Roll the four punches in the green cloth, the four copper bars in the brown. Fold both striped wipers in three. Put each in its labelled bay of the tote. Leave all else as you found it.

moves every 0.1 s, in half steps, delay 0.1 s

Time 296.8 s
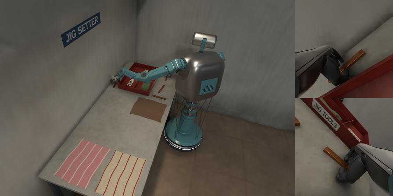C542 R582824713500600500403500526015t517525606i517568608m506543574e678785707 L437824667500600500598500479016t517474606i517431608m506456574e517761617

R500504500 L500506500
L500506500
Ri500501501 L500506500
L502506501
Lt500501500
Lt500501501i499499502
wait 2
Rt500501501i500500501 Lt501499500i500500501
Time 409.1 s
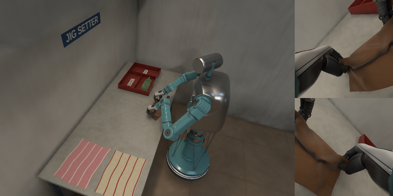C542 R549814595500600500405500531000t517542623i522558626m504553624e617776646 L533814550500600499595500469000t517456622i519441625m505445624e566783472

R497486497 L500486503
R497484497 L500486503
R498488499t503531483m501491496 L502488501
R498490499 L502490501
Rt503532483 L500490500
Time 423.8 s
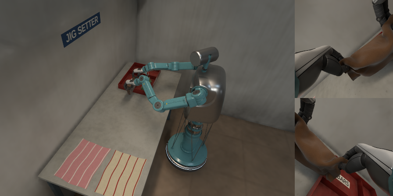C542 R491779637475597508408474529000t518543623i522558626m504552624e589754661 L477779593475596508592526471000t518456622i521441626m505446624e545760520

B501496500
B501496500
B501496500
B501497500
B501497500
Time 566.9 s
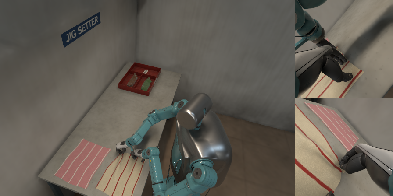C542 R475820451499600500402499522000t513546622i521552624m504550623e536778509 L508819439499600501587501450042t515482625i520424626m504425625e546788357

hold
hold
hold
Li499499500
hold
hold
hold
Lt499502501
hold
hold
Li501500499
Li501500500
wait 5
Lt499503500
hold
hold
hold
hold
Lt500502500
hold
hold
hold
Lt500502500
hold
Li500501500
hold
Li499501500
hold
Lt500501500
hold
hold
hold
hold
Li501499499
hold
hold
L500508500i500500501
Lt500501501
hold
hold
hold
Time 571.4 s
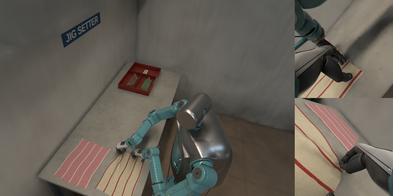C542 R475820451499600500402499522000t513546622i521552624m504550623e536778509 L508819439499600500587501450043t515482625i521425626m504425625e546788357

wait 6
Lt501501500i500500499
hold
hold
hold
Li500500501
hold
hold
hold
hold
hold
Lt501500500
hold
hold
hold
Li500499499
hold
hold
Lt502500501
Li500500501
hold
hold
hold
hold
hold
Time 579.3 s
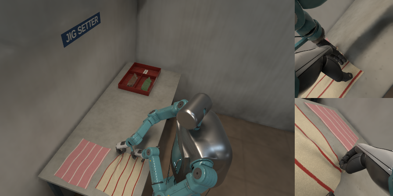C542 R475820451499600500402499522000t513546622i521552624m504550623e536778509 L508819439499600500587501450042t515482625i521425625m504425625e546788357

hold
hold
Lt501500500
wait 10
Lt501500500
Lt501500499
hold
hold
Li500499500
hold
hold
Lt501500501
hold
hold
hold
hold
hold
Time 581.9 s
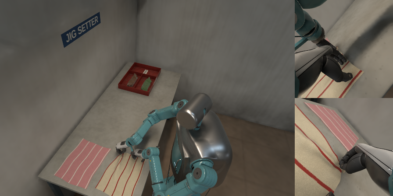C542 R475820451499600500402499522000t513546622i521552624m504550623e536778509 L508820439499600500587501450043t515482624i521424625m504425625e546788357

hold
hold
hold
hold
hold
hold
hold
hold
Li500501500
hold
hold
hold
hold
hold
hold
hold
hold
Li500499500
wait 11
Lt502500501
hold
hold
hold
hold
hold
Lt501500500
hold
hold
hold
hold
hold
Lt501500499
hold
hold
hold
hold
hold
Lt501500501i500501500
hold
hold
hold
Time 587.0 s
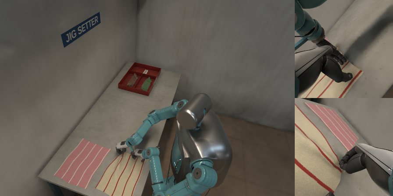C542 R475820451499600500402499522000t513546622i521552624m504550623e536778509 L508820439499600500587501450042t515482624i521425625m504425625e546788357

hold
hold
hold
hold
hold
Li500499500
hold
hold
hold
hold
hold
hold
hold
hold
Li500500501
hold
hold
hold
hold
Li500500499
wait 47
Lt501500500
hold
hold
hold
hold
hold
hold
hold
hold
hold
Li500499501
hold
hold
hold
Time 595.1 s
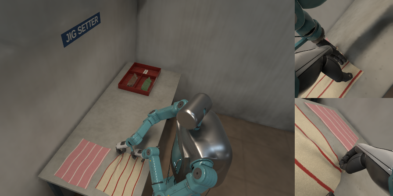C542 R475820451499600500402499522000t513546622i521552624m504550623e536778509 L508820439499600500587501450042t515482624i521425626m504425625e546788357

hold
Li500499500
L498510499
hold
hold
hold
hold
Li500499499
hold
hold
hold
Lt501499500
Li500500501
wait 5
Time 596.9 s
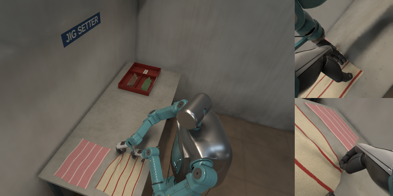C542 R475820451499600500402499522000t513546622i521552624m504550623e536778509 L508819439499600501587501450043t515482625i521424626m504425625e546788357

hold
hold
Lt501498501
hold
hold
Li500501499
hold
hold
Lt501499500i500499501
Li500499501
Lt501499499
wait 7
Li500500499
hold
hold
Lt500499501
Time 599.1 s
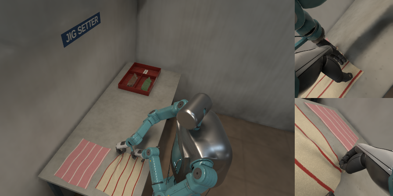C542 R475820451499600500402499522000t513546622i521552624m504550623e536778509 L508820439499600500587501450042t515482624i521425625m504425625e546788357

Li500500501
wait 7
Li500499500
hold
hold
hold
hold
hold
Li500500499
Lt500499499
hold
Li500500501
hold
Lm500500501
hold
Lt501499501
hold
hold
Lm500499500
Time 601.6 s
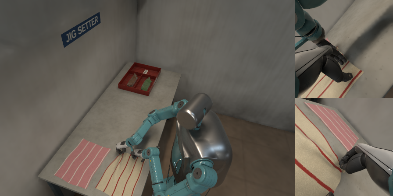C542 R475820451499600500402499522000t513546622i521552624m504550623e536778509 L508820439499600501587501450042t515481624i521425626m504425626e546788357

hold
hold
hold
Li500499499
hold
hold
Lt500501500
hold
Li500501501
hold
hold
hold
L501510498
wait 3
Lm500500499
Li500500499
hold
Lm500500501
hold
Li500500501
Lt501501501
hold
hold
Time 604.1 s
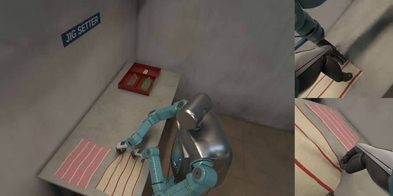C542 R475820451499600500402499522000t513546622i521552624m504550623e536778509 L508819439499600501587501450042t515481625i521425626m504425625e546788357

hold
Lt501501500
hold
hold
hold
Li500499499
hold
Lt501502500
hold
hold
Li500500501
hold
hold
Lm500499500
Li500501500
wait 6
Lt502501501
hold
hold
Li500500499
hold
hold
Lt501502500
Li500500501
hold
Lm500501500
hold
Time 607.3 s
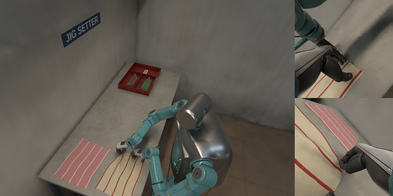C542 R475820451499600500402499522000t513546622i521552624m504550623e536778509 L508820439499600500587501450042t515482624i521425626m504425625e546788357

hold
hold
hold
Li500499500
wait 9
Li500499499
hold
hold
hold
Li500501501m500499500
hold
hold
hold
hold
hold
hold
hold
hold
Lt500502500
hold
hold
R502506501 L501506498t500504500i500498499m500498500
R502500501 L501502498t501505500i500497499m500496500
R500496500 L501498498t501506501i500496500m500495500
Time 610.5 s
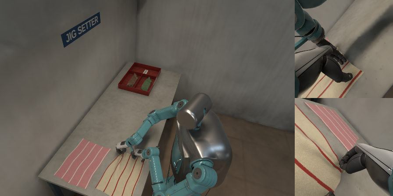C542 R475820451500600500402500522000t513547621i521552624m504550623e536778509 L508820439499600500587501450045t515483624i521424625m504423625e546788357

R500490500 L501494498t500505500
R501484498 L501490498t500503500m500499500
R500484500 L501490498t500499500
R500484500 L504494498t500498500i500501500m500501500
R500486500 L504498498
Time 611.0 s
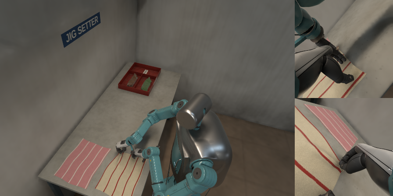C542 R475817451500600500402500522000t514547621i521552624m504550623e536778509 L509818439499600500587501450053t516488624i521420625m504420625e546788357

R500492500 Lt499498500
hold
L500502500
hold
R500500500
hold
L501500498
R501504498 L505500497500498500500
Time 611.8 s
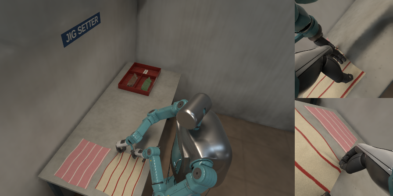C542 R475815451500600500402500522000t514547621i521553624m504550623e535777509 L509818439499600500587501450050t515486624i521421625m504420625e546788357

R504506498 L507502495498496499500
R507506498 L508502494498494499500
R507506498m501497499 L508502494500494497500
R504506498 L508502494
L504502495500496500500
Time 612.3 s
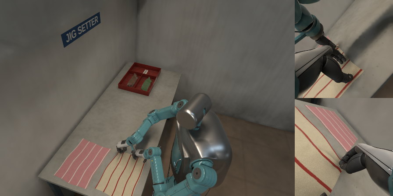C542 R477817450500600500402500522000t514547621i521553624m504551624e536778509 L511818437500600500589500454050t515486624i521421625m504420625e548789356

R501502498 L501500498
Rt503512495
R500500500 L500500500
L500504500
L500510500
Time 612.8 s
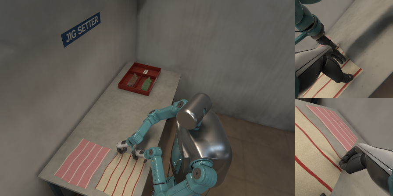C542 R477817450500600500402500522000t514547621i521553624m505551624e536778509 L511818437500600500589500455050t515486624i521421625m504420625e548789356

L500514500
L500514500
L500512500
Lt501500500i500499500
L500510497
L500508497
hold
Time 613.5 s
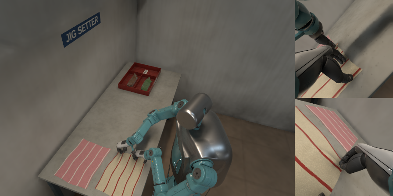C542 R477817450500600500402500522000t514547621i521553624m505551624e536778509 L511820437500600500589501455050t515486624i521421625m504421625e549789356

L501506498
Li500498501m500500501
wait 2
L498508499t501499500i501501500m500501500
Lt501494499i500504499m500502499
L497508500t501480497i500513498m500507499
Lt502467492i499521495m500511497
L497508500t503466489i499523494m500513497
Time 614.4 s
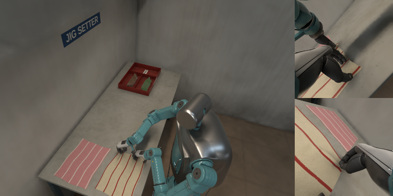C542 R477817450500600500402500522000t514547621i521553624m505551624e536778509 L511820437499600501589501455040t516479623i521426625m504424625e549789356

Lt503475490i499518494m500513497
L499502502t501489496i500510497m500509499
L497502500t501492497i500509498
L496502502t500494499i500509499m500503501
Rt502505498i500494498m499499500 Lt500497500i500507499
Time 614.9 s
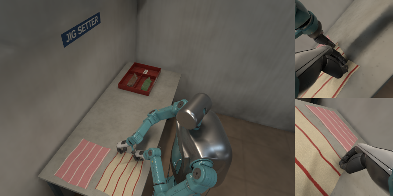C542 R477817450500600500402500522000t514547621i521553624m505551624e536778509 L510820437500600500589500455000t517455618i520442622m504439622e549789356

Rt501496501i501500500m499502501 L497504500t499499501i500505500m500502501
Rt501494501i501501501m499503501 L497506500t499501502i500503500
Lt499503502i500501501m500500501
Rm500501500 Lt499503502m500500501
Rt501506498i499495498m500498499 Lt499503501i500498501
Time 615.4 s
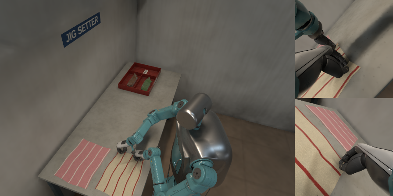C542 R477817450500600500402500522000t514542622i522554625m503553625e536778509 L510820438500600500589501455002t516460622i520444623m504441623e548789357

Rt502514495i499490496m501495498 Lt500503501
Rt500497502i500498501m500498501 Lm500499501
Rt500496502m500499501 Lt500503501i501497501
Rt500497502 Lt500503501
Rt500501501 Lt500504501i500496501
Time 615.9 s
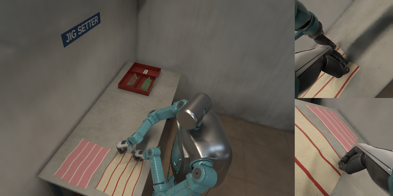C542 R477817450500600500402500522000t515541623i522553626m504551625e536778509 L510820438500600500589501455004t516462623i521445624m504442624e548789357

Rt501501499i499496498m500498499 Lt500502501i500498501
Rt502509496i499491496m501496498 Lt500498499i500500501m500501500
Rt502511496i498491496m501496498 Lt501493498i500503499m500502499
Rt501502499i499498499m500499500 Lt501492498i500504499
Rt501501500i500499500 Lt501492498i500504499m500502500
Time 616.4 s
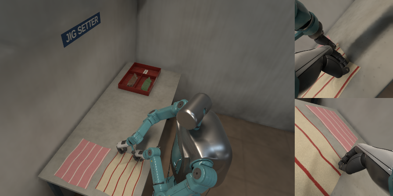C542 R477817450500600500402500522000t514542623i522550625m504549625e536778509 L510820438499600500589501455004t516462623i521444624m504442624e548789357

Rt501501500 Lt501486495i499509497m500505499
Lt502484493i499510496m500506498
Lt502483493i499511496m500506498
L501508498
Lt502483493m501506498
Lt502482492i500512495
Rt501502499
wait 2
L501506498
R498498499 L501502498
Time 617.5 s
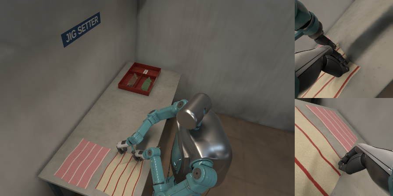C542 R477817450500600500402500522000t514541623i522551626m504549625e536778509 L510820438499600500589501455000t516459623i521446624m505444624e548789357

R498494499i499497499 L501492498
R497490497 L501484498m500506497
R498488496t501503500 L498476499
R498488496 L498476499
R497486495 L500476497
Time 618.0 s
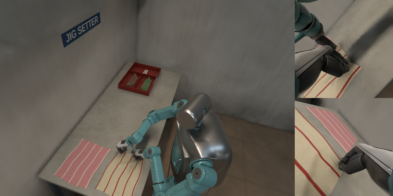C542 R476815449500600500402500522000t514541624i521550626m504549625e535778508 L510816437500600500589500455000t516459623i521446624m504445624e548789357

R495484496 L500474497
R497482497 L497476497
R497482497 L498476499
R497480495t501502499i500498499 L500478497
R497478495 L498478496
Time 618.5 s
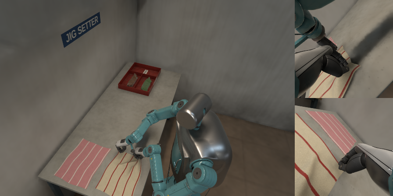C542 R475810448500600500402500522000t514541624i521550626m504549625e534777507 L510810437500600500589500455000t516459623i521446624m504445624e546787358

R498476496 L497478495
R498478496 L498478496
R498484496 L500486497
R497490497 L500492497
hold
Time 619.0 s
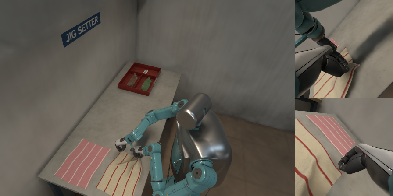C542 R475805447500600500402500522000t514541624i522551625m504549625e531775506 L509805435500600500589500455000t516459623i521446624m504445624e544786358

R500498500
hold
hold
hold
Ri499497499
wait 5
Ri500498499
hold
Rt501501499m500500499
R502502501t501499500i500502500m500504500 L499502502
R504506501t500495500i500506500m500507500 L499504502
R506510500t500492501i501512501m500510501 L500508503
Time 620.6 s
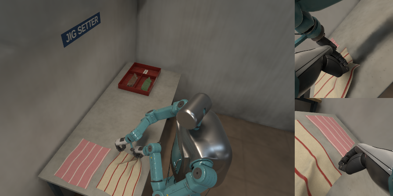C542 R475805447500600500402500522000t514541623i521551625m504550624e531775506 L509805435500600500589500455000t516459623i521446624m504445624e544786358

R506510500500502500500t501495501i500507500m500507501 L502512501
R508510499t501493501i500507500m500508501 L502512501
R508512499t500496500m500505500 L499512502
R508512499t500493500i500506500m500507500 L499512502
R507512501500502500500t500497500i500503500m500503500 L499510502
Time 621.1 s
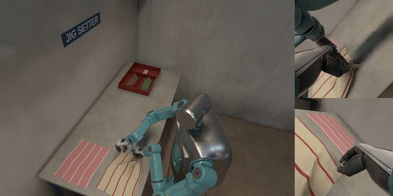C542 R477807447500600500403500523016t515532625i521562625m504563626e533776506 L509808436500600500589500455000t516459623i521446624m504445624e545787358

R507510501t500494500i500506500m500506500 L500510503
R507510501t500496500i500503500m500503500 L500512503
R508512499t500493500i500507500m500506500 L502512501e498498496
R508512499t500497500i500503500m500503500 L500512500
R508512499500502500500t500493500i500507500m500507500 L499510502
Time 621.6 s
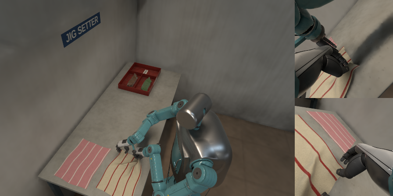C542 R479810447500600500403500524030t515524624i522569625m504570626e534778506 L509811436500600500589500455000t516459622i521446624m504445624e545787358

R507510501t500497500i500503500m500503500 L500510503
R507510501t500493500i500507500m500507500 L500510503
R507510501 L500512503
R508512499 L500512503
R507510498500502500500 L502510501
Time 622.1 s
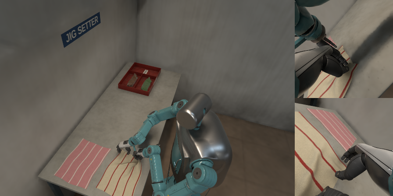C542 R481813448500600500403500525047t515516624i522578625m504578626e536779507 L509814437500600500589500455000t516459622i521446624m504445624e546788357

R506506500 L500506500
R503504500 L500504500
Re496494505
hold
hold
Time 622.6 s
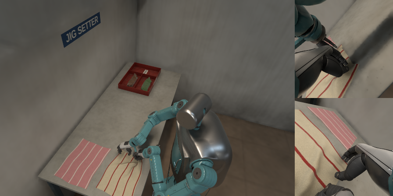C542 R482815447500600500403500526050t515515624i522579625m504580626e537780507 L509815437500600500589500455000t516459622i521446624m504445624e547788357

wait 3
R499500502 L500500500502500501500
R500502503500502500500 L500500500502500504500
R499504504500504500500 L501502498503500508500
R498506506500506500500 L503502500506500511500
R498506506500506500500 L503502500507500514500
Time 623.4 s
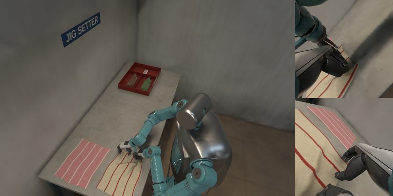C542 R482815448500600500404500527050t515515624i522579625m504580626e537779507 L509815437497600501589503455000t516459622i521446624m504445624e547788356

R499506507500506500500 L503502500508500515500
R499506507500506500500 L502502501508500515500
R496506507500506500500 L502502501507500514500
R498508506500506500500 L503502500507500514500
R498508506500506500500 L503502500507500514500
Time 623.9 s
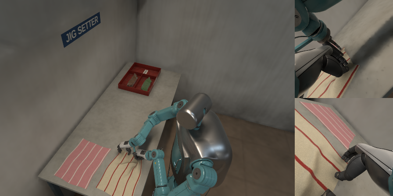C542 R481817450500600500405500532050t515515624i522579625m504580626e537780507 L509816438484598508588517456000t516459622i521446624m504445624e551790353

L503502500505500510500
R500502503501502498500 L503502500503500505500
hold
R500500500500502500500
hold
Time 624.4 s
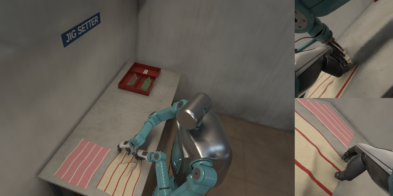C542 R481818451501600500406500535050t515515624i522579625m504580626e537780507 L509816438477597512586526457000t516459622i521446624m504445624e554791350

hold
hold
R500504500
R500508500
R500510500
R500512500
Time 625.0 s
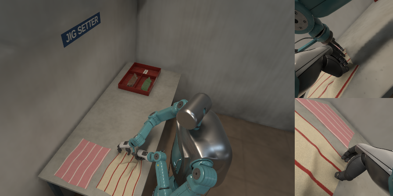C542 R481819451500600500407500536050t515515624i522579625m504580626e538781506 L509816438477597512586526457000t516459622i521446624m504445624e554791350

R500510500
hold
R500506500m501500500
Rt501499500i499500500
hold
R502504501m500501500
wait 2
R503504500t501502500i500498500m500499500
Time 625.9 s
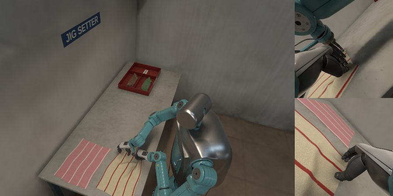C542 R481820451500600500407500536050t515514624i521579625m504579625e538781506 L509816438477597512586526457000t516459622i521446624m504445624e554791350

Rt501507500i500496500m500498500
R504506498t502521496i500487498m500494499
R504506498t503534491i500478495m500489498
Rt503534488i500477494m500486497
R503504500t502524491i500482495m500487498
R504502498t501511497m500491499
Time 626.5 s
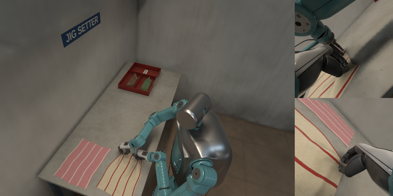C542 R481820450500600500407500536004t517544618i521559622m504568623e538781506 L509816438477597512586526457000t516459622i521446624m504445624e554791350

Rt500508498i499490498
R504504498t500505499i499492498m500496500
Rt499502500i499493499m500498501
R506506500t499498501i500496499m500500501
Rt498490504i500501501m500503502
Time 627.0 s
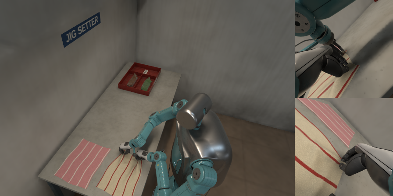C542 R482820450500600500407500536000t517545619i521559624m504560623e539781506 L509816438477597512586526457000t516459622i521446624m504445624e554791350

Rt498486504i501505502m500504502
Rt499487503i500507502m500504502
Rt499490502i500508502m500505502
R502506501t500492502
Ri501506501m500504501
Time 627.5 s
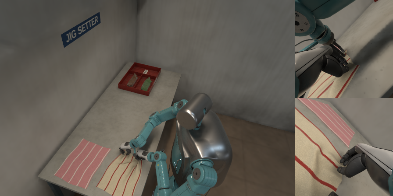C542 R482820450500600500407500536016t515532623i521562625m504563625e539781506 L510816438477597512586526457000t516459622i521446624m504445624e554791350

Rt500500501i501500501m500499501
Rt500504500i500497500m500499500
Rt501513496i499491497m500496498
Rt502522492i499485495m500492497
Rt502522492i499486495m500492497
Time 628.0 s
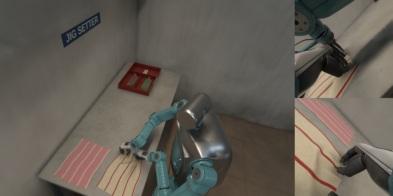C542 R483820450500600500407500536018t515531624i521564626m504564625e539781506 L510816438477597512586526457000t516459622i521446624m504445624e554791350

Rt501513495m500495499
Ri500492497
Rt501512495i500491497m500498500
Rt501513495i500490497
Rm500498500
Ri500489496m500497499
Rt501514494
